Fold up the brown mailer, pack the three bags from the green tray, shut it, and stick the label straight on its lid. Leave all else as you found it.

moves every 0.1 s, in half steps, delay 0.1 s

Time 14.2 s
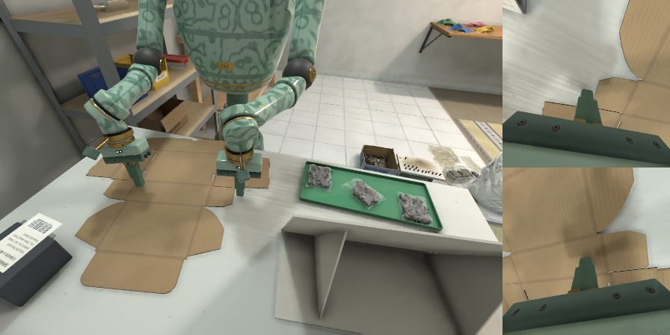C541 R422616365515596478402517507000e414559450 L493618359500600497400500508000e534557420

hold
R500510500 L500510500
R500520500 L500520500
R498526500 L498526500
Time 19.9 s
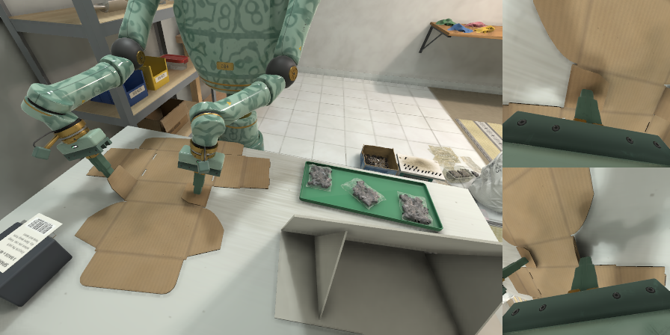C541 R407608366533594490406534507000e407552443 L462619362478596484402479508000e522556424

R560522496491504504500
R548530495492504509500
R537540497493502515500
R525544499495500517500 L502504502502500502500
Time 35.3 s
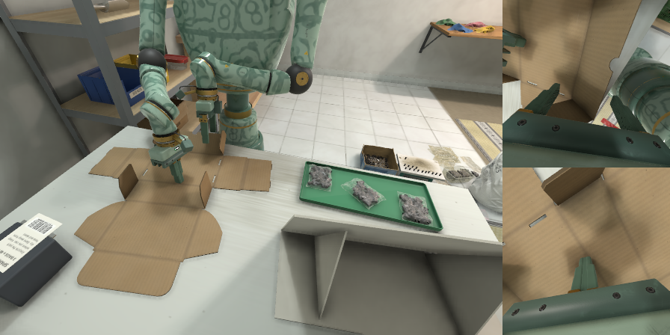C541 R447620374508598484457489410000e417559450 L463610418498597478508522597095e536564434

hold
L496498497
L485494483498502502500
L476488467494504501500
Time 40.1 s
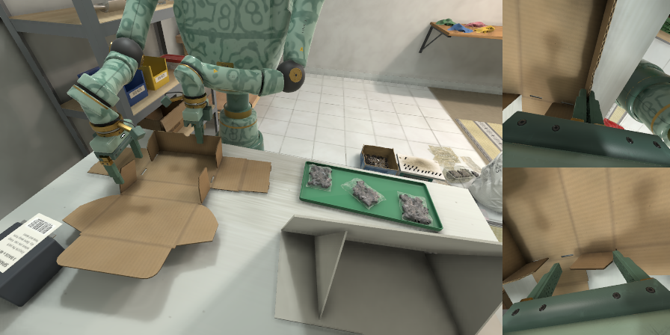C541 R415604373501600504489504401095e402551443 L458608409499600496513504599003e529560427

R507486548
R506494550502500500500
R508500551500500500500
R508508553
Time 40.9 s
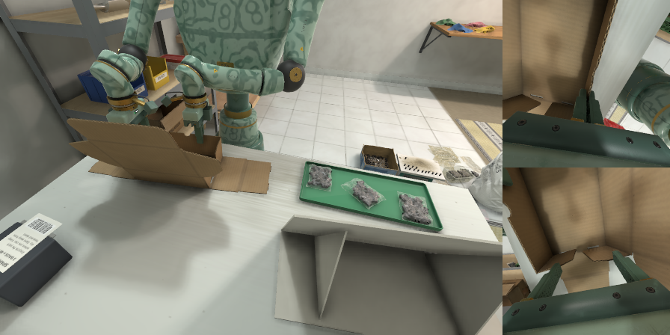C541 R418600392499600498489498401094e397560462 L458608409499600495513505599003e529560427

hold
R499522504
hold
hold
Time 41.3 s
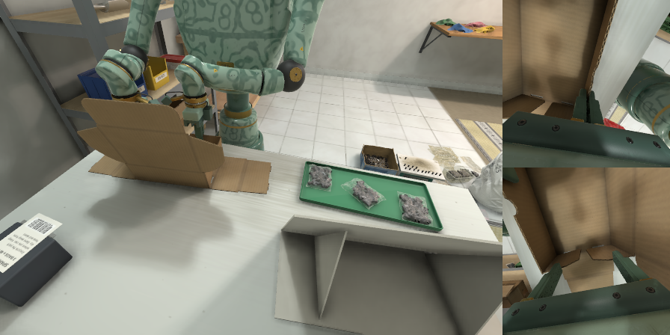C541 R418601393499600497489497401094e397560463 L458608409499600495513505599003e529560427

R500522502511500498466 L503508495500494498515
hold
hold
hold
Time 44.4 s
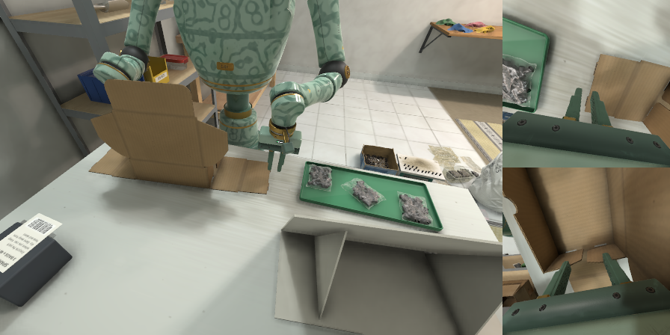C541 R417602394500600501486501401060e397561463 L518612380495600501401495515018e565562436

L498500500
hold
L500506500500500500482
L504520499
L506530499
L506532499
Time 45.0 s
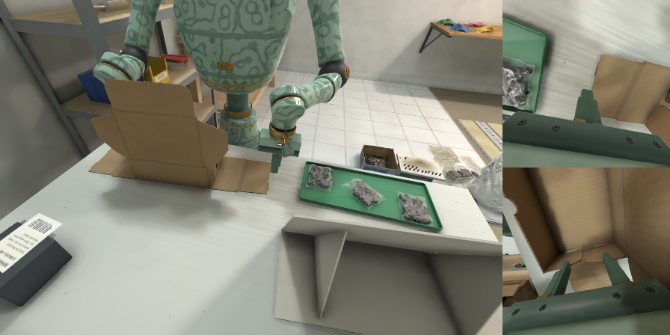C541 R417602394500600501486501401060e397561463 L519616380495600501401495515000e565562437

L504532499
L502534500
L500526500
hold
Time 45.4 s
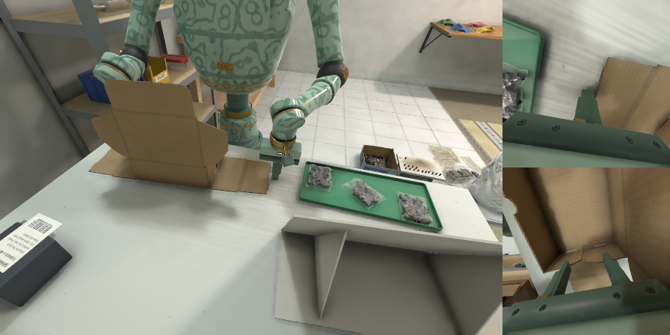C541 R417602394500600501486501401060e397560463 L519621379495600501401495515000e564562437

L500510500
L500510500500498500500
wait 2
L487506502
L479502504
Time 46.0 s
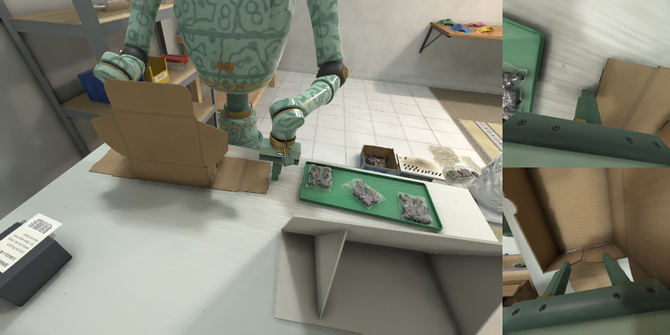C541 R417602395500600501486501401060e397561463 L519621379495600500401495515000e564562437

L477502504
L485500501501500504500
L490486500501500515500
L492470500503500525500
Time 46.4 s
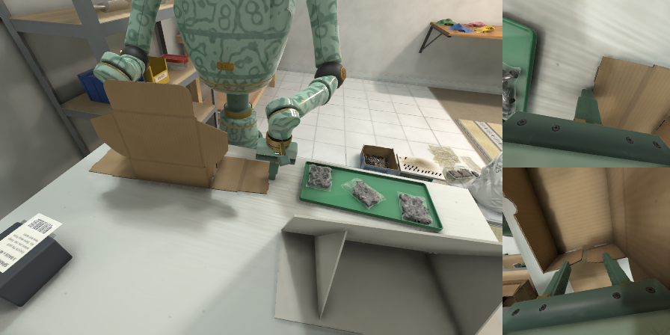C541 R417602394500600501486501401060e397561463 L517621380494600501401494514000e563563438

L487462502504500529500
L484460501504500529500
L479462502504500529500
L475464503504500529500
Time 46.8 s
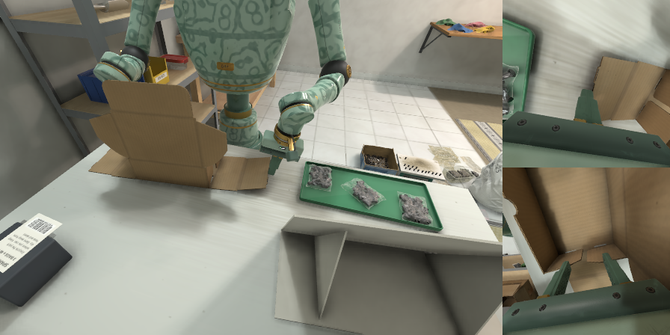C541 R417602394500600501485501401060e397561463 L515614380475597503404474514000e568562439

L471466504504500523500e499502506
L466468505503500517500
L460474506504500513500
L456482505502500513500
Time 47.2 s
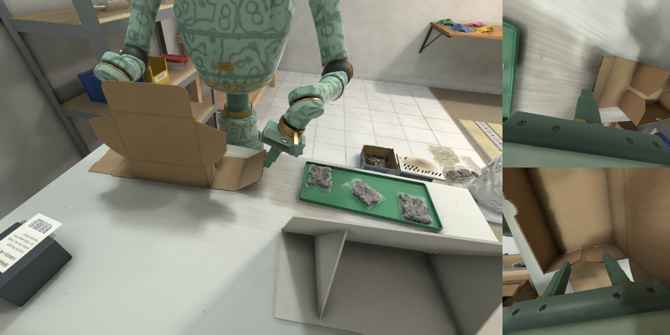C541 R417602394500600501486501401060e397560463 L510607381461592506409461513000e568562439

L452488507502500513500
L449496508502500511500
L452506507501500506500
L460514506
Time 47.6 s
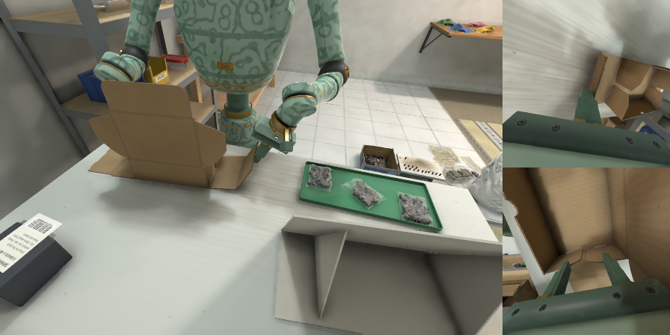C541 R417602394500600501486501401060e397561463 L501605382455589507412454513000e564563439

L477528504500500502500
L492540500
L500544500e483508513
L502538500
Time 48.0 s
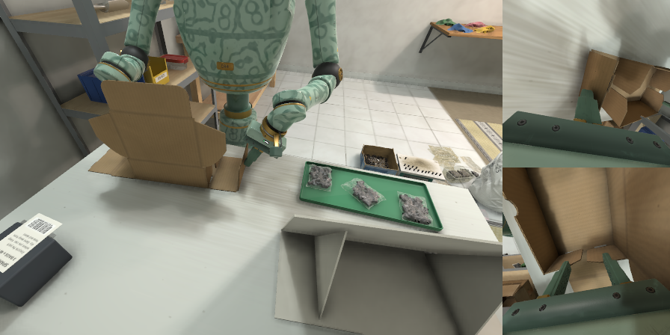C541 R417602395500600501486501401060e397560463 L497612383453588507413453513000e560565441

L496510501
L487480504
L479464504
L473462503
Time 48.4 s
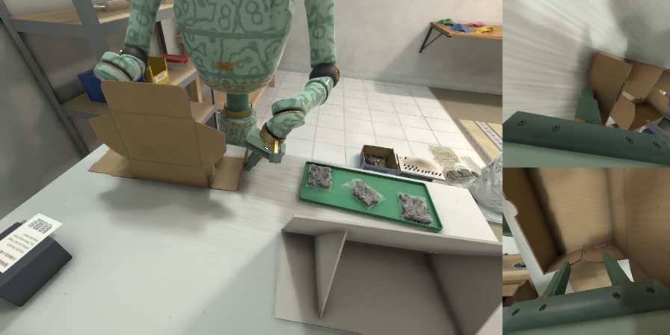C541 R417602394500600501486501401060e397560463 L496612383454588507413453513000e559565441

L469464502
L467466504
L464468505
L464474505
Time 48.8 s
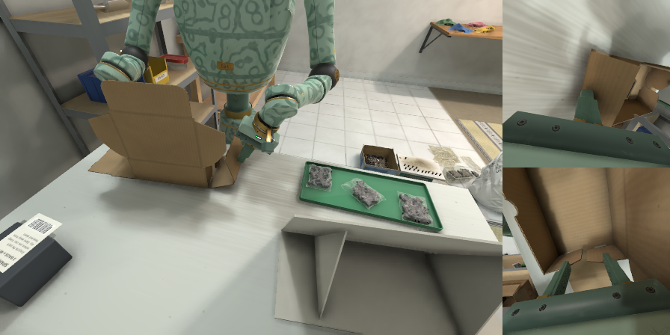C541 R417602394500600501485501401060e397560463 L491605384454588507413453513000e557564438

L475486503
L488494500
L496498499
hold
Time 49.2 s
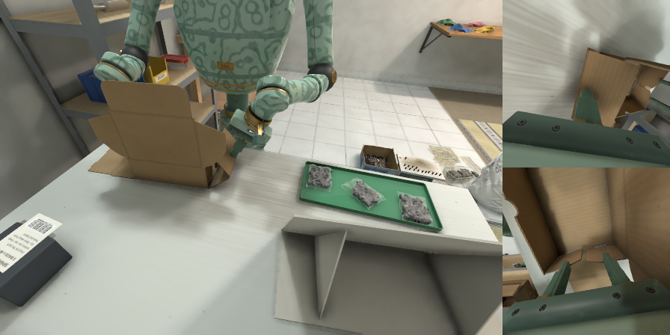C541 R417602395500600501485501401060e397560463 L487602384454588507413453513000e556564437

L498500500500500500540
L498500500500500500540
L498500500500500500540
L498500498500500500530
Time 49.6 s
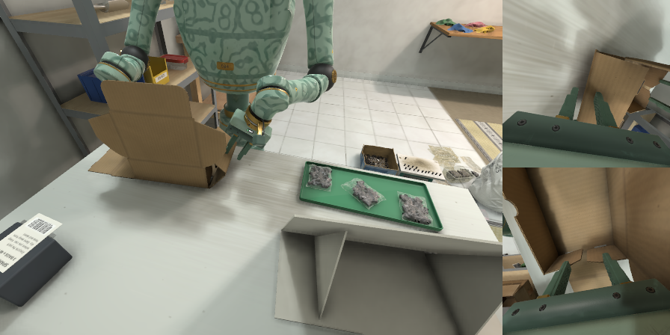C541 R417602395500600501485501401060e397560463 L487602384453588507413453513054e556564437

hold
hold
hold
hold
L482502498501500506500
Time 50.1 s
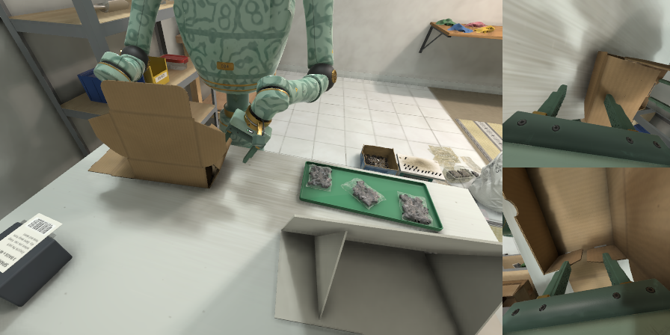C541 R417602395500600501485501401060e397560463 L487602384453588507413452513071e556564437

L465504499502502513500
L457504500500500502500e465506499
L457500502498500487500
L456500504498500481500
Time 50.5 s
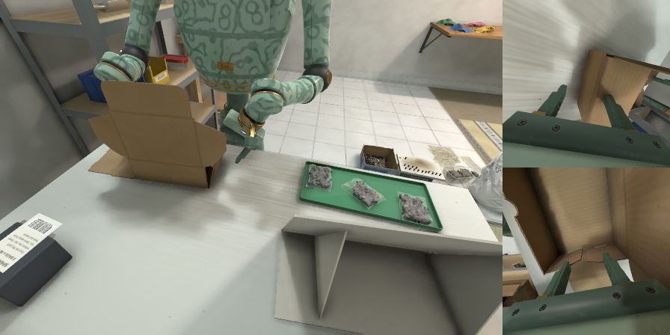C541 R417602395500600501485501401060e397561463 L479602385452587508414451514071e549565436

L458502504496498481500
L459502502492496478500
L457502502486496477500
L459506500484496476500
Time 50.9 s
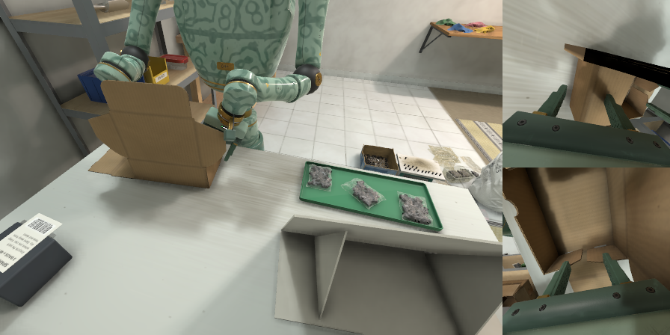C541 R417602395500600501485501401060e397561463 L470602386465594502408465515070e541564433

L466510497482496476500
L477514493478496475500
L487520491473496472500
L494522489471498470500
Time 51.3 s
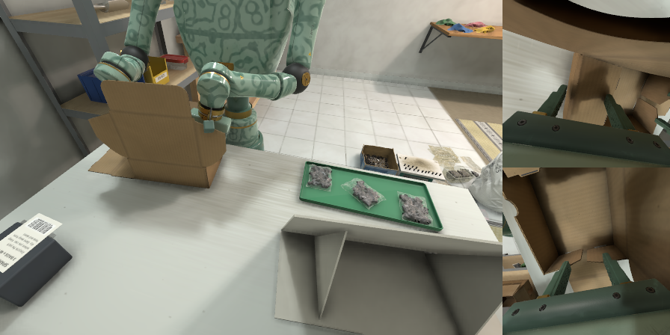C541 R417602395500600501485501401060e397561463 L465605385483598486402485516071e533563433

L496522489475498473500
L499514494485498483500
L500506498
hold
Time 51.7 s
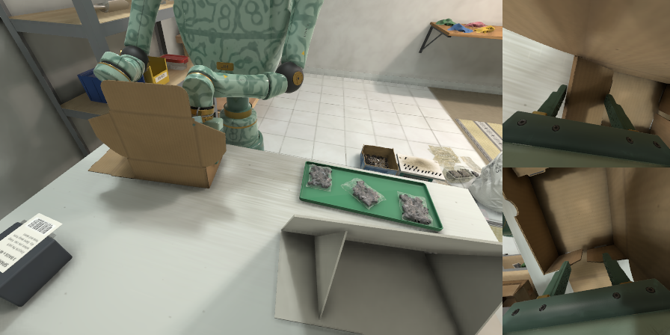C541 R417602395500600501485501401060e397561463 L464608383496597475401499515071e529563433

hold
L524516482490500500460
L543528470481500502460
R502510502 L536530473481500502460
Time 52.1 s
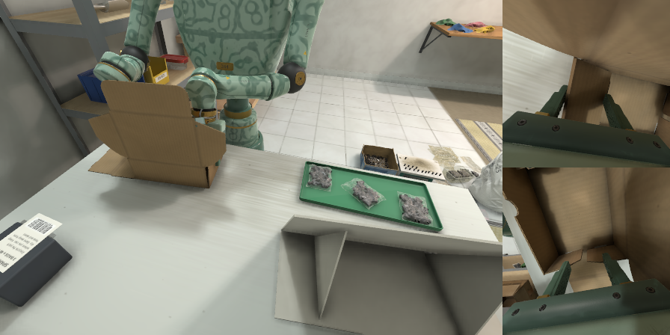C541 R417602395500600501485501401060e397561463 L468611380495595469401499515035e534563433

R500508502 L516524481485500501485
R500506502 L504522489487500502500
R500504502 L504522489487500502500
R502504500 L505522493
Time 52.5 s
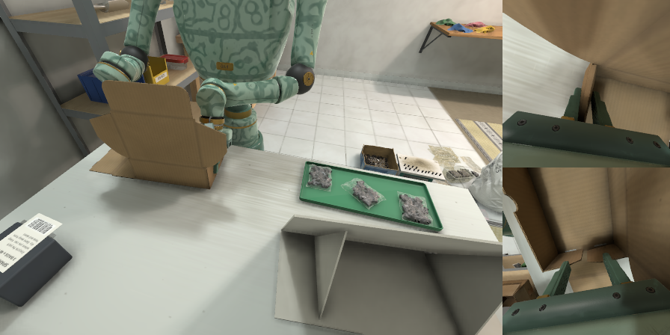C541 R417602395500600501486501401060e397561463 L470615378493591459401499516021e538564433

L505518497
hold
hold
L502508498
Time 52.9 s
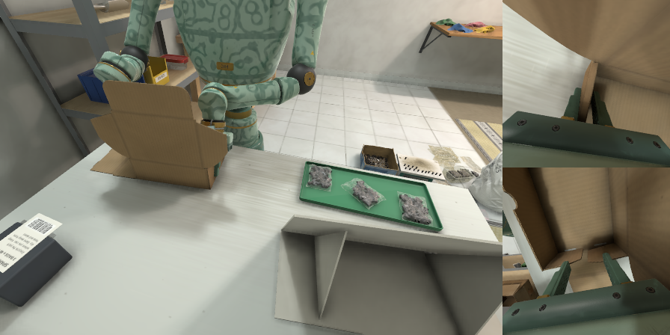C541 R417602395500600501486501401060e397561463 L470617377492591458401499516021e539564433

hold
L502508498500500498490
hold
hold
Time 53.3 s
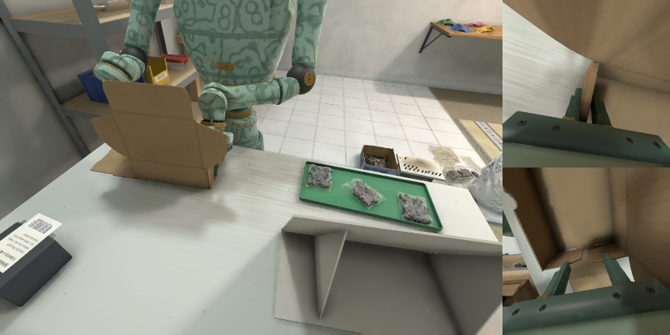C541 R417602395500600501486501401060e397561463 L471617377493591459401500516015e538564432

L498508500498500500495
hold
L498508502498498500496
hold
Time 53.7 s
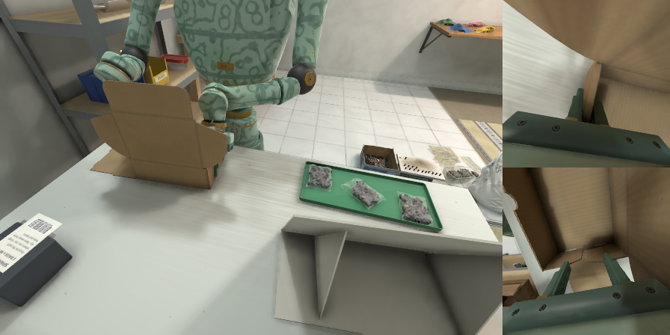C541 R417602395500600501486501401060e397561463 L471617377493591459401500516012e539564432

L496514501
L496522501
L496528501
L496534501
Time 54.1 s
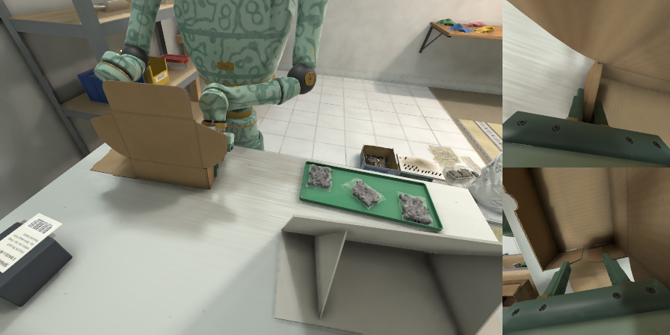C541 R417602395500600501486501401060e397560463 L471617377493591458401500516012e539564432

L496534501
L496530501
L496518501498500500500
L494506501
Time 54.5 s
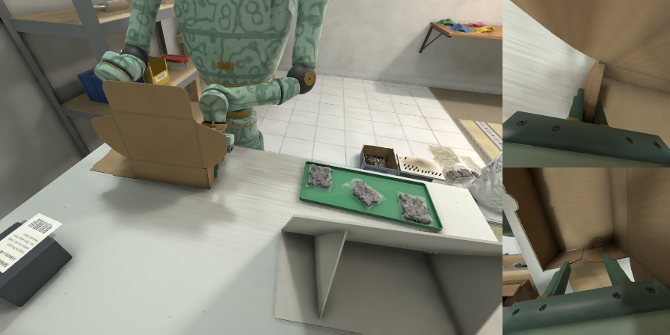C541 R417602395500600501486501401060e397561463 L471618377494591460401500516010e538564432

L494504501
hold
hold
L496504499496500501510
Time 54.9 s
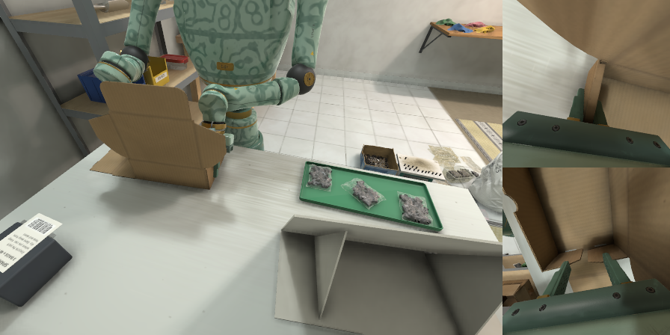C541 R417602395500600501485501401060e397561463 L471618377493591460401500516010e538564433

hold
hold
L498504502
L498502502
L498484508504500499500
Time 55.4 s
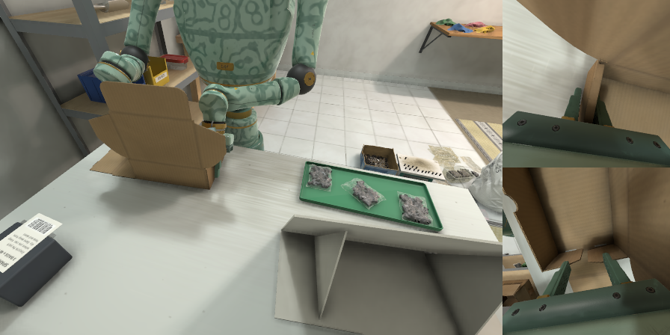C541 R417602395500600501485501401060e397561463 L471617377493591459401499516020e539564433

L501462516511500498500e494500501
L500448518513498496500e491500502
L503444517513498496500
L503446515513500496500
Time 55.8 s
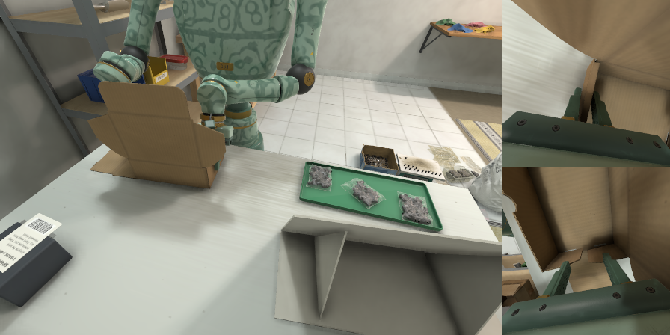C541 R417602395500600501486501401060e397561463 L471609380494594466401500515020e537564433

L503446517513500496500
L503446517515500497500
L505450517515500497500
L515480517519500498500
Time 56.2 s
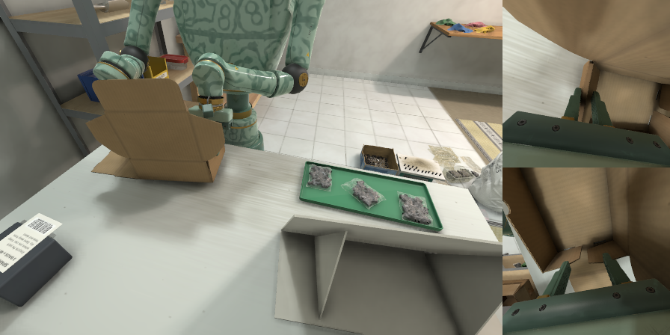C541 R417602395500600501486501401060e397561463 L472598384496597476401500516021e531565437

L525510517521500496500
L522524513
L509522504
L502522500
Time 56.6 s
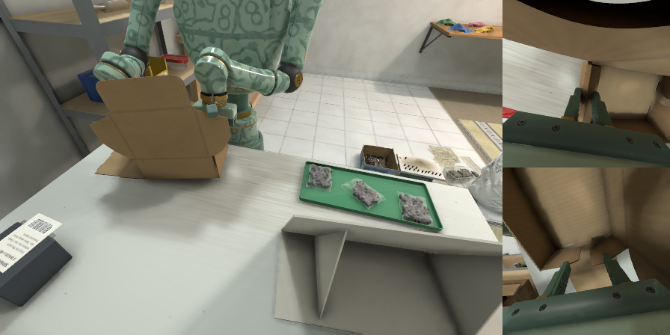C541 R417602395500600501486501401060e397561463 L476600386497599486401499515021e531565438

L500520500
hold
L498504502
hold
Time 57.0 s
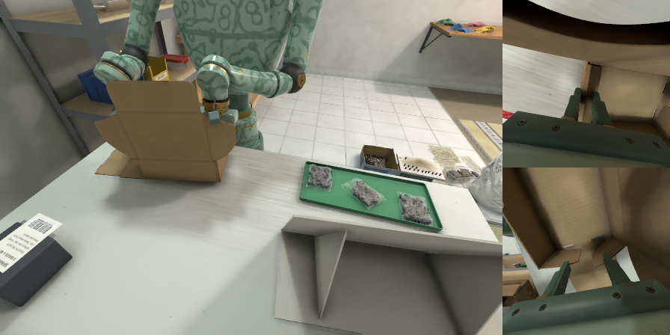C541 R417602395501600501486501401060e397561463 L476603386498599486401500515020e532565438

hold
L502484500e499498496
L505470503502498500500
L518476522502492500500
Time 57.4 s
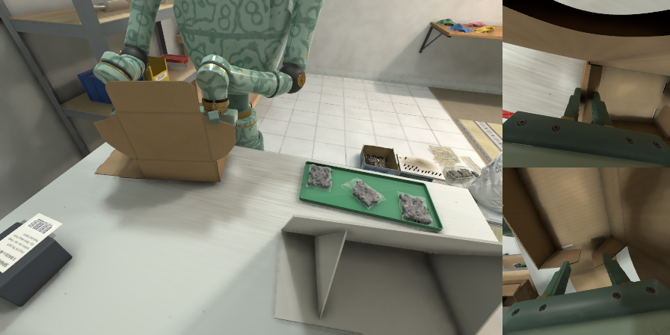C541 R417602395500600501486501401060e397561463 L476601387498599486401500515021e531565438

L531490541500484500500
L526506534
L509516514
L502520500500500498500
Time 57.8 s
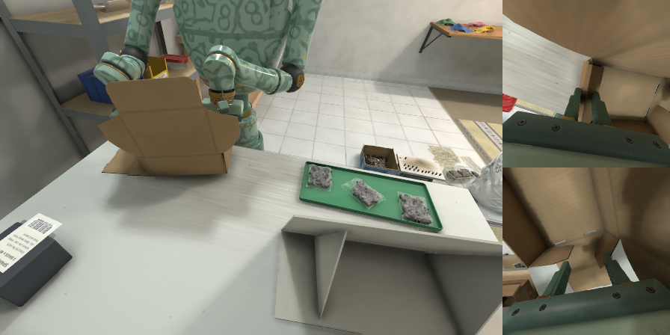C541 R417602395500600501486501401060e397561463 L480599393498599486400499508020e533568445

R498500500 L500520500
R499492504494502501500 L500512502
R501484506487502502500
R501478506483502503500
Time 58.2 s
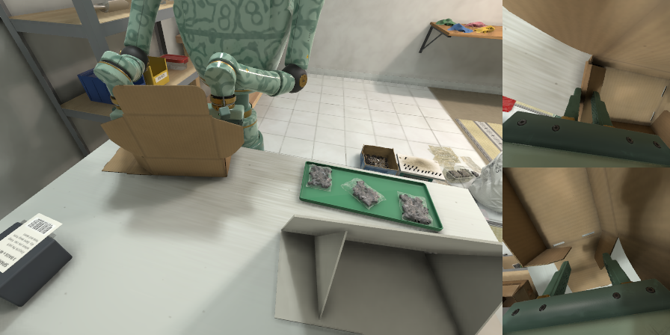C541 R417601395500600497485498401060e396561465 L480603393499599486400500508020e535568444

R501476506483502503500
R503484505490500500500
R502494500496500499500
hold
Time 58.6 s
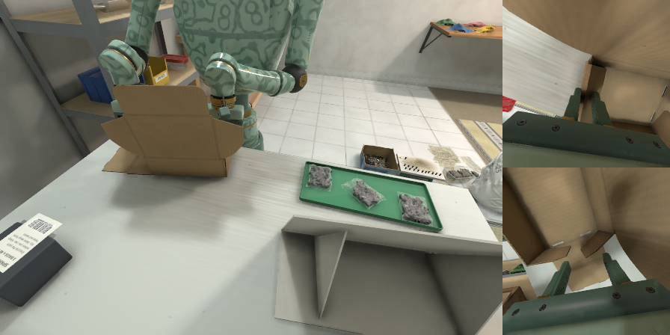C541 R418597396499599488485488402060e395562469 L480603393499599486400500508021e535568444

R500500500
L500500500
L498500498
L493502484
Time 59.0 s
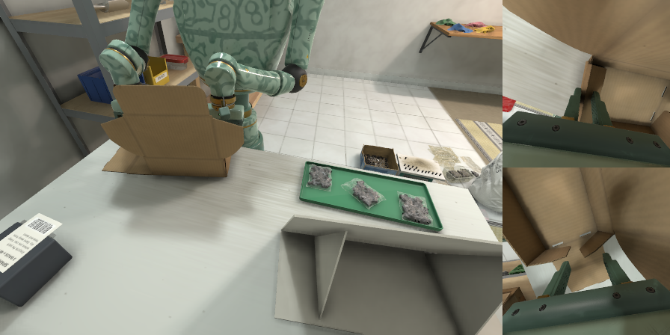C541 R418597396499599488484488402060e395562469 L480603393499599486400500508021e535567444

L485504471
L483504464
L485506464
L488514469492498500500e508490471
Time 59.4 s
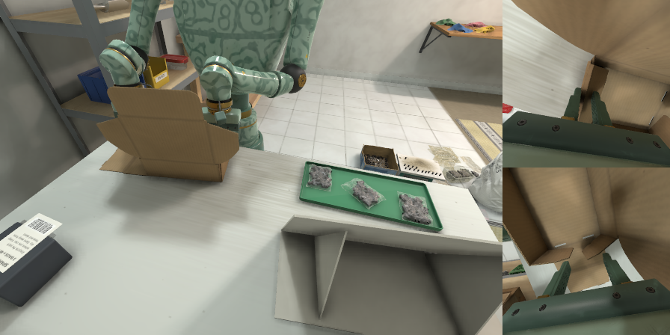C541 R418597396499599488484488402060e395562469 L477604386499599487400500508021e532565438

L493524474481496502500
L502540482473496501500
L507550487469496500500
L507544493480498500500
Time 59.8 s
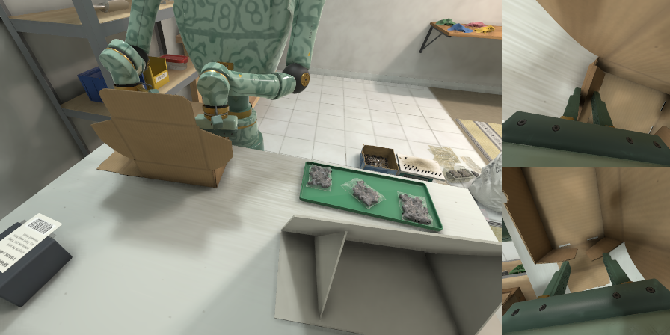C541 R418597396499599488484488402060e395561469 L476607381498596472400499506024e537565436

L507534497492498498500
L506526499
hold
hold
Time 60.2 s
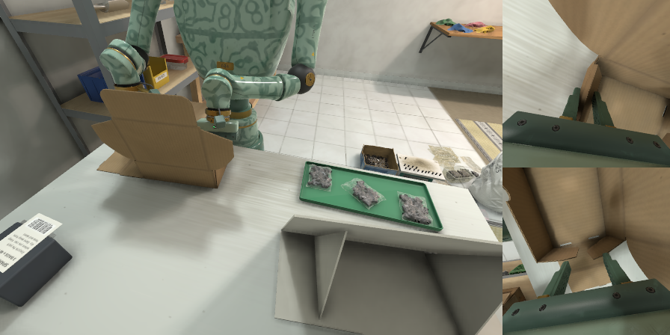C541 R418597396499599488484488402060e395562469 L476609381496594466400498505024e539565436

hold
hold
hold
L491504504501512494527
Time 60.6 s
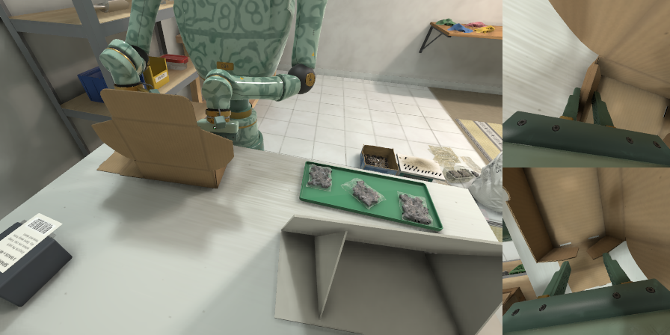C541 R418597396499599488484488402060e395562469 L476610381496594466400498506023e539565436

L476492505501522496500
L479498502496518497500
L492514498492506498500
L501526496490500500500
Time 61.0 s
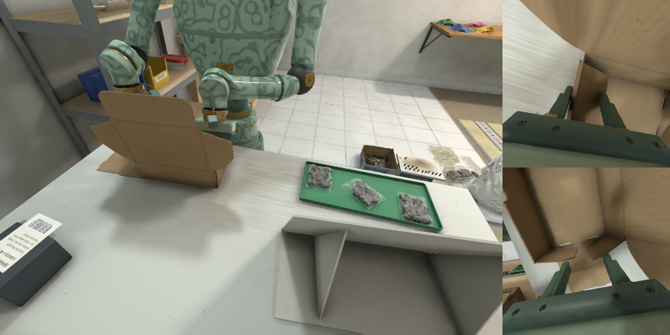C541 R417597396499599488484488402060e395562469 L472610381494593465401500517050e539565435

L501528496491500502500
L501520496
L502512498
hold
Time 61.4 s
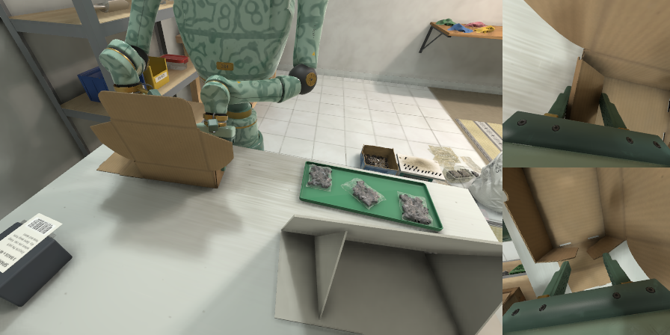C541 R418597396499599488484488402060e395562469 L472613380492591460401499517051e540565435

hold
L520510494498498498490
L533514488496498499490
L528518491496500497490
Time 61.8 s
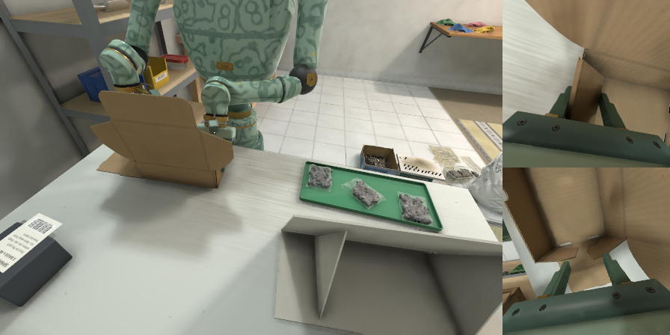C541 R417597396499599488484488402060e395562469 L474614379492591459401498516045e543565435

L513522496499500496490
L508528500501500496490e503498495
L508530500501500496490e504498493
L508530500503500496490
